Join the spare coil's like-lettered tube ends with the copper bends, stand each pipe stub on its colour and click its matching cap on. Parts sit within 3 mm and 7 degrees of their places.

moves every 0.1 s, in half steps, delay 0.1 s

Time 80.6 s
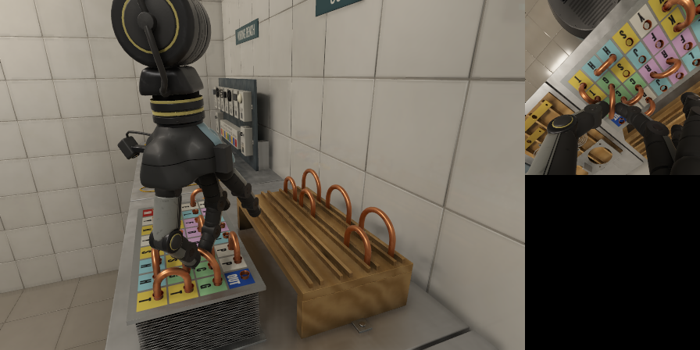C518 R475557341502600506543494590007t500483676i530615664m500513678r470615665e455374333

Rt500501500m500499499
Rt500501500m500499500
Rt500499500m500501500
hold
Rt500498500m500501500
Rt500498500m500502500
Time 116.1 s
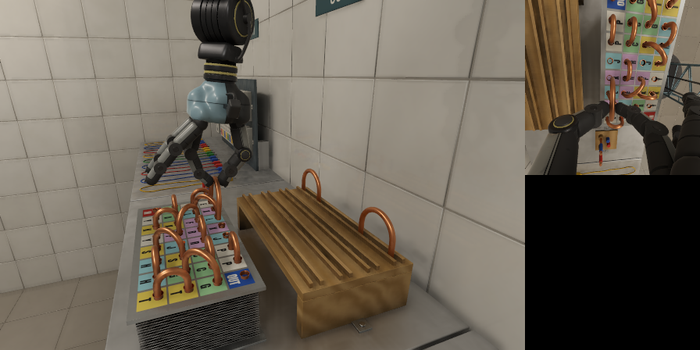C518 R474547388489599496406488467006t500483676i530616664m500513678r470616664e457373349

R496500500507502482500
R496504502
R496510502
R500512498
R502510498
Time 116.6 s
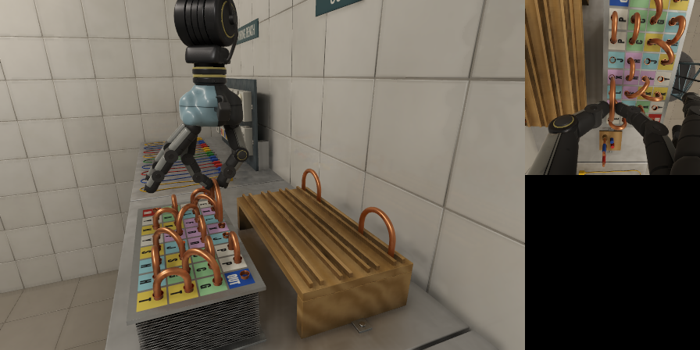C518 R473549388497600499406497467006t500483676i530616664m500513678r470616664e456369358

R500510502
R498514502500500498500
R500514500
R502512500
R502506500
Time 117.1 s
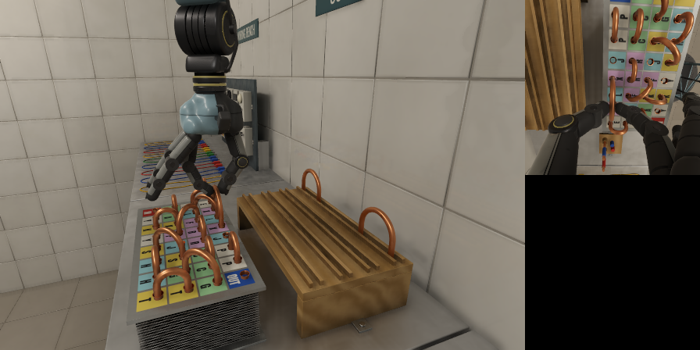C518 R473552388498600499406497467006t500483676i530616664m500513678r470616664e457371361

R500502498
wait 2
R500500500
hold
Ri500499501m500498499
Rt500501500i500499500m500499500
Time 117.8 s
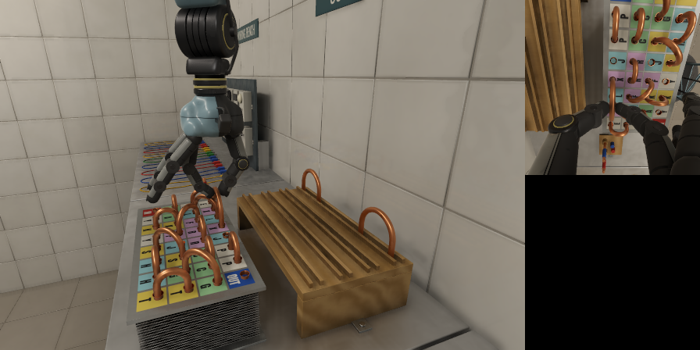C518 R473553388498600499405498467006t500483676i530616664m500513678r470616664e458372361

Rt500499500i500500499m500501500
Ri500501499
Rt500499500m500501500
Rt500498500
Rt500497500m500503500
Rt500496500m500504500
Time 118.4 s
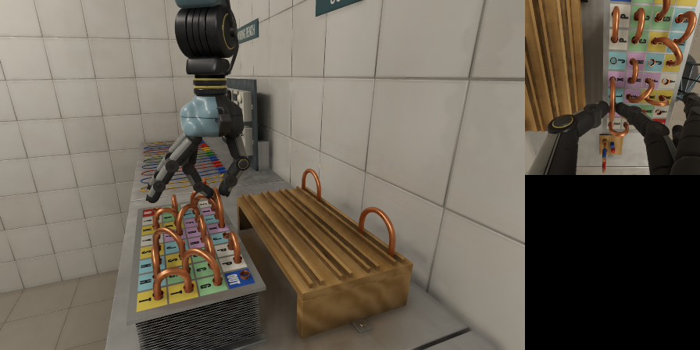C518 R473553388498600499405498467010t500482676i530617663m500515679r470616664e458372361

Rt500498500i500504498r500504497
Ri500506496r500506495
Ri500506495m500501499r500507495
Rr500505496
R500498500i500502498
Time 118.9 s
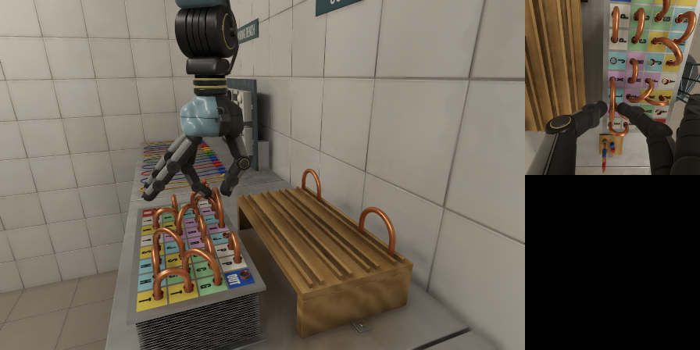C518 R473553388498600499405498467016t500479676i530621660m500518678r470623658e458372361

R500482500t500500499i500503497r500501499
R500464502i500503497
R508454505i500505496
R519458513i500503497r500503497
R542468527500500502500
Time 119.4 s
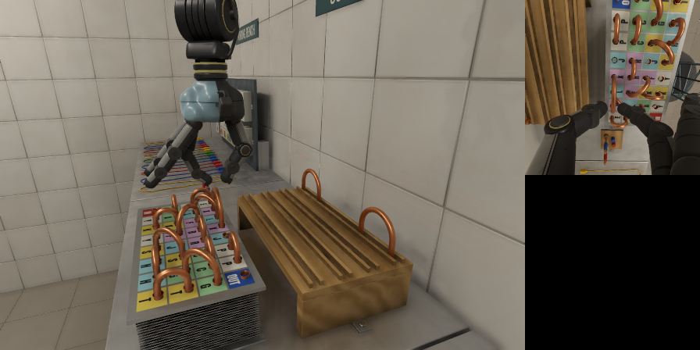C518 R474545389498600499405498467016t500479676i530621661m500519678r470621660e456367358

R563480542i500505496
R577492549i500503497
R584500553r500504496
R584506557500500502500i500505496
R584508559i500503497
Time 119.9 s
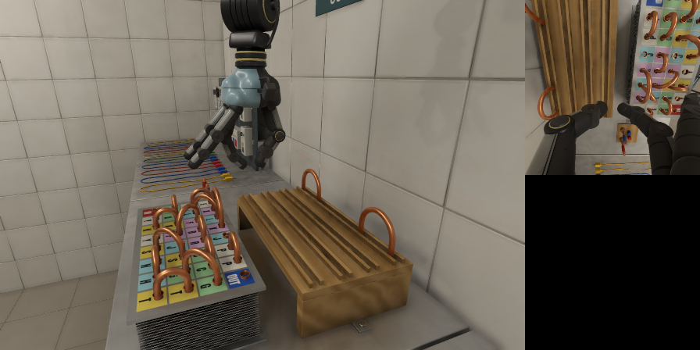C518 R493542401496600499406496467016t500479676i530619662m500519678r470622660e458373352

R586510557r500504496
R586510557500498498500i500505496
R584510555i500503497
R580510553500500500500
R571512546i500505496
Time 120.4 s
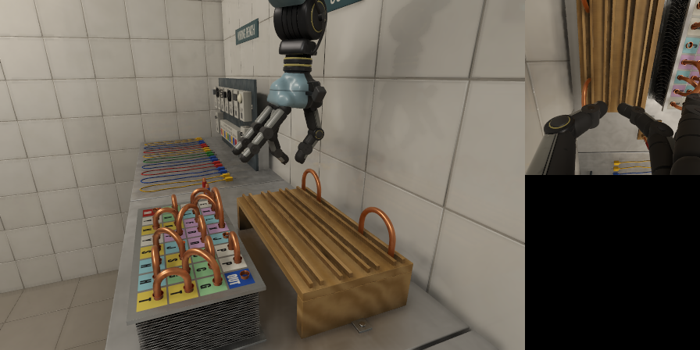C518 R516545416495600499406495466016t500479676i530620661m500519678r470622660e463390358

R559512538500500498500i500503497
R536516524
R517518511i500505496
R504512504i500505496
hold
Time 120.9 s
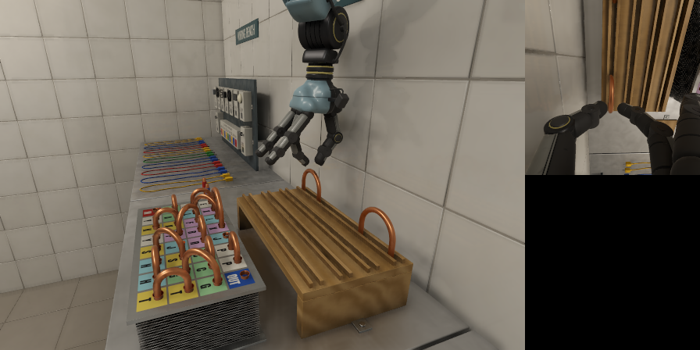C518 R526549423494600498406494466016t500479676i530620661m500519678r470622660e465404366

Ri500504496
R500500498i500502498
hold
hold
R500510500
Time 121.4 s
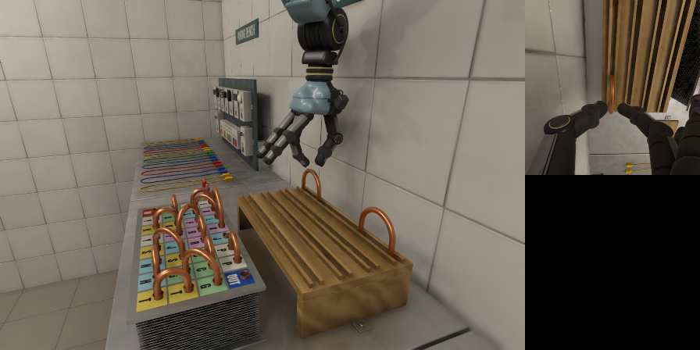C518 R526549423495600498406495466016t500479676i530624657m500519678r470622660e465404366

R500522500
R500528500500498500500
R502524500
R500518500
R500512500
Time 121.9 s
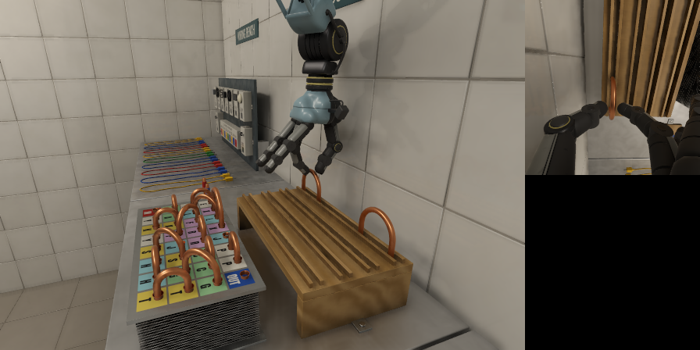C518 R527555423495600498406495466016t500479676i530625657m500519678r470622660e465408367

hold
hold
Rt500501500m500499500r500503497
Rt500504500m500496500
hold
Rt500504500m500496500
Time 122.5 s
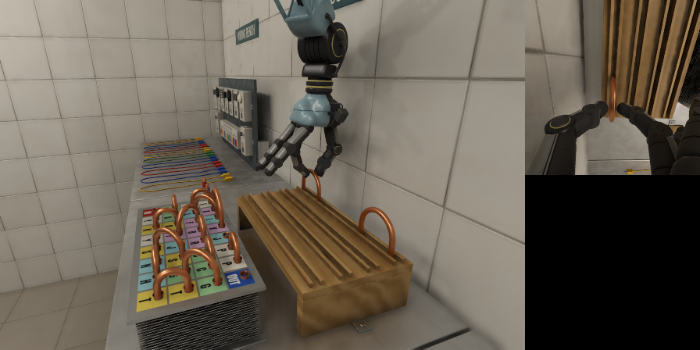C518 R527556423495600498406495466012t500481676i530625657m500517678r470621660e465409367

Rt500504500m500496500
Rt500504500m500496500
Rt500501500m500499500
Ri500497503m500497499r500502498
R500496500i500495505r500500499
R498480498t500502499m500496498r500499500
